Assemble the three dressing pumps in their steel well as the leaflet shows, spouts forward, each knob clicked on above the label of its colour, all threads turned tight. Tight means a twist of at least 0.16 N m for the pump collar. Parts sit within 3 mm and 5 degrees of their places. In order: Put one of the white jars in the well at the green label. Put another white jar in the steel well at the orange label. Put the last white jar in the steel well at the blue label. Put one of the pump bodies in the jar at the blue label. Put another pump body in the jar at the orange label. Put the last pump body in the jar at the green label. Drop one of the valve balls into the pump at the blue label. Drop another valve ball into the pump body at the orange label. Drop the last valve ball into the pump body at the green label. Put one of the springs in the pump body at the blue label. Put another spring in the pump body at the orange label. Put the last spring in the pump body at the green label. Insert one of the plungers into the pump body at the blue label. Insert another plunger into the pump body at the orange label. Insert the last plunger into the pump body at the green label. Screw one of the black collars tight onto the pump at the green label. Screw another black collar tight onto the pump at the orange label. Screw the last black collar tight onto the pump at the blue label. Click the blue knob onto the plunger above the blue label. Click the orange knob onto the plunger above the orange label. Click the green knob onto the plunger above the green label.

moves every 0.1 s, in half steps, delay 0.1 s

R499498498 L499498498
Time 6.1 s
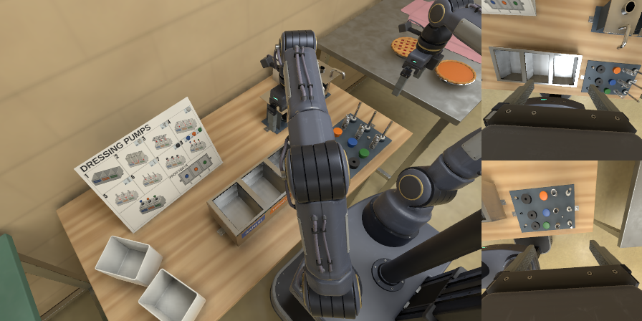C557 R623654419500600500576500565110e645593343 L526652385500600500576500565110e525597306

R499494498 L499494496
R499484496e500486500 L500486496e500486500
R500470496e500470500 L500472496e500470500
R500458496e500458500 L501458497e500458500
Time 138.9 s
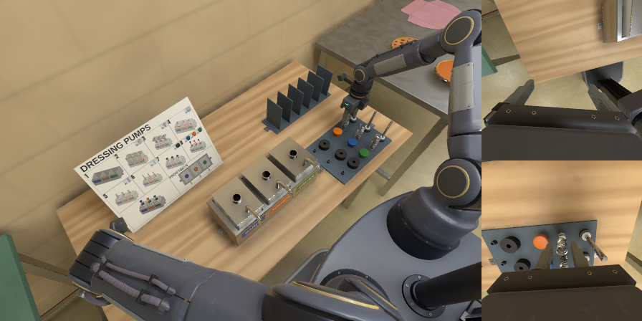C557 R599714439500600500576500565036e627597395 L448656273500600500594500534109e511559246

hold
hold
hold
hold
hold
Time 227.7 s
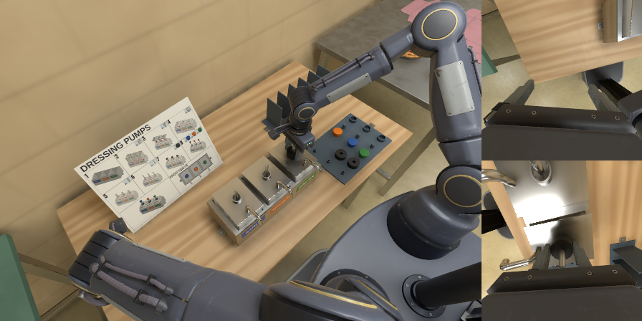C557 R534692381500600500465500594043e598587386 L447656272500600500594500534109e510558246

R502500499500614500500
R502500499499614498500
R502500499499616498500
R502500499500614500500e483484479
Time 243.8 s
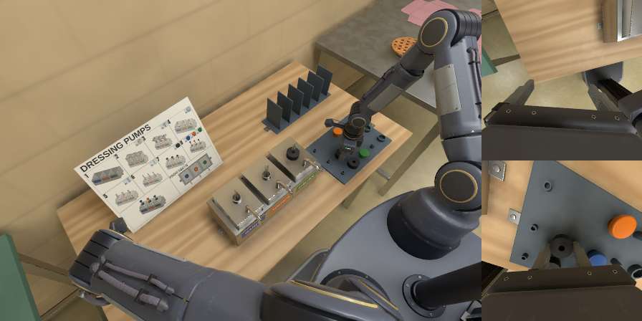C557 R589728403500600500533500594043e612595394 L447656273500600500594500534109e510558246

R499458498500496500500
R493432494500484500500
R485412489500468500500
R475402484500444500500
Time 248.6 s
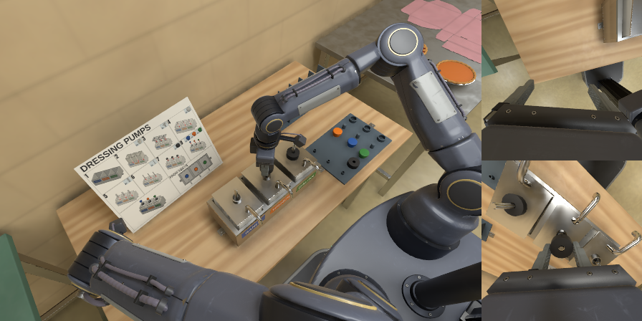C557 R509680361500600500486500401043e580599385 L447656272500600500594500534109e510559246

R504510499
R504510499
R503510501
R503510501
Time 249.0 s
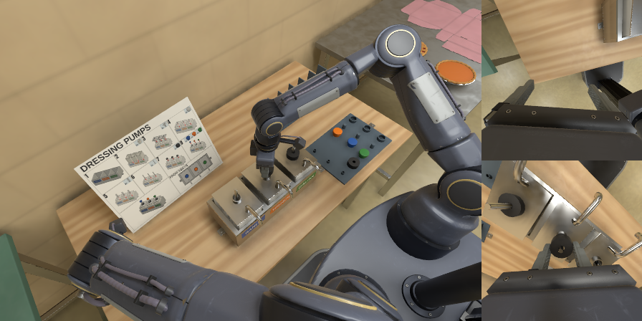C557 R509683361500600500486500401043e580600385 L447656272500600500594500534109e510559246

R503510501
R504510499
R502510499
R502510499
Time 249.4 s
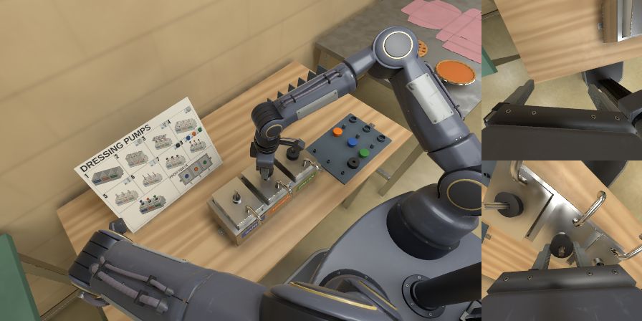C557 R510685361500600500486500401043e579601386 L447656272500600500594500534109e510559246

R502510499
R504510499
R504510499
R503510501
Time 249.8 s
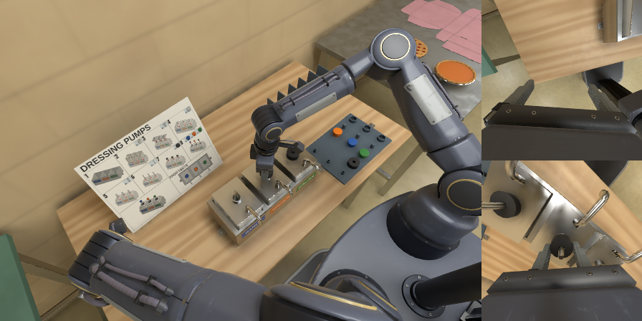C557 R509688361500600500486500401043e579602386 L447656272500600500594500534109e510559246

R503510501
R503510501
R502510499
R502508499
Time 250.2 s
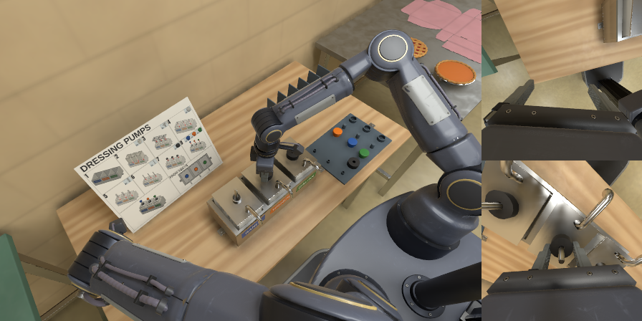C557 R509690361500600500486500401043e578603386 L447656272500600500594500534109e510559246

R502508499
R502498499
hold
hold
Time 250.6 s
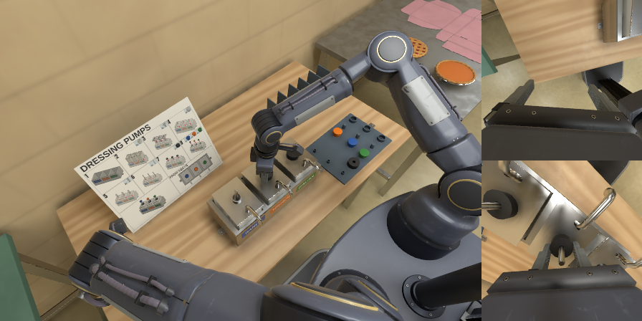C557 R509690361500600500486500401043e578603386 L447656272500600500594500534109e510559246

hold
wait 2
R504498499500528500500
R503500501500558500500
R504500500500584500500
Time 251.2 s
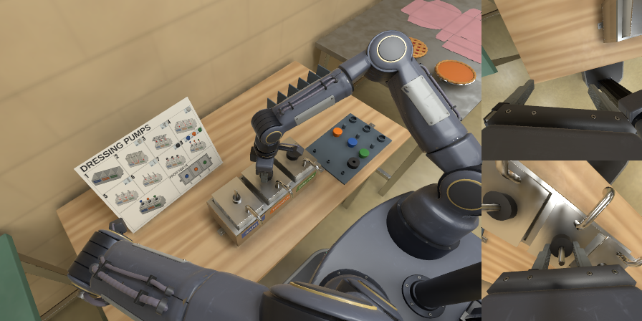C557 R509690361500600500473500404043e578602385 L447656272500600500594500534109e510559246

R504500500500602500500
R504500500500612500500e497480486
R504500500500614500500
R506500500500612500500
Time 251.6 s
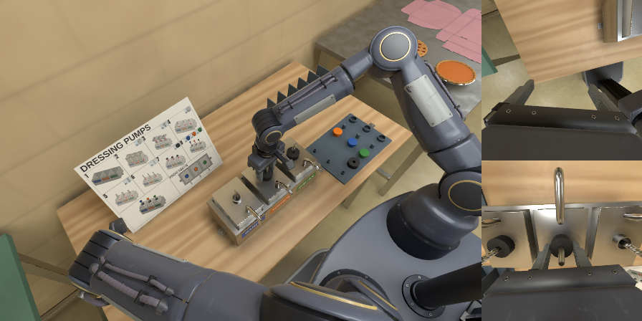C557 R510691361500600500416500446043e577597382 L447656272500600500594500534109e510559246

R506500500500614500500
R506500500500614500500
R506500498500612500500e494480479
R506500498500614500500
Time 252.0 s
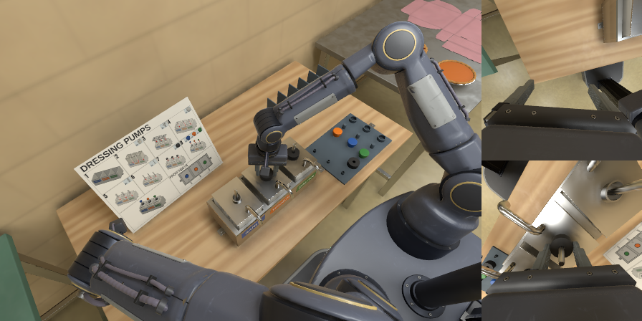C557 R511691361500600500404500526043e576591377 L447656272500600500594500534109e510559246

R506500498500612500500
R503500497500612500500
R503500497500614500500
R503500497500612500500
